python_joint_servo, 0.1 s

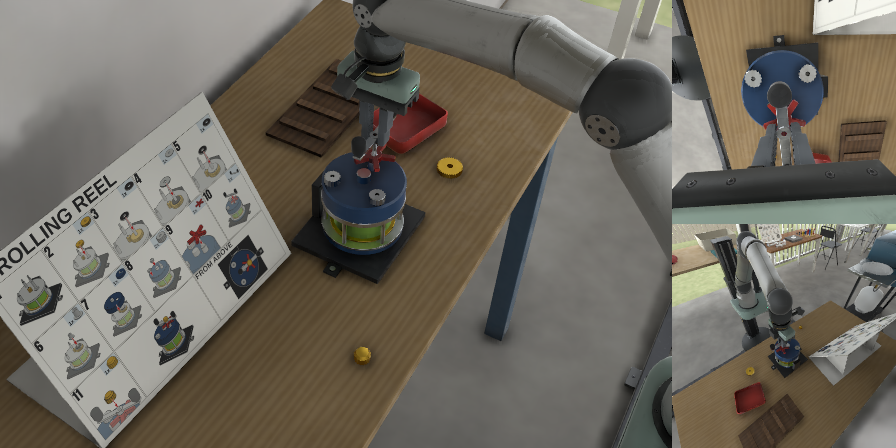R joints -1 34 -18 70 10 78 74, 630 -98 193, 0 0 -100, 100 0 0, 17. Torso joints 433. Camera 195 784 1056, 34 -59 -74, -87 -50 1
arm.servo_j([-0.024, 0.594, -0.315, 1.221, 0.180, 1.356, 1.294])
arm.gripper.move(0.017)
torso.move(0.433)

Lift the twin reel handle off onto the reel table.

arm.servo_j([0.005, 0.591, -0.319, 1.192, 0.180, 1.390, 1.268])
arm.gripper.move(0.000)
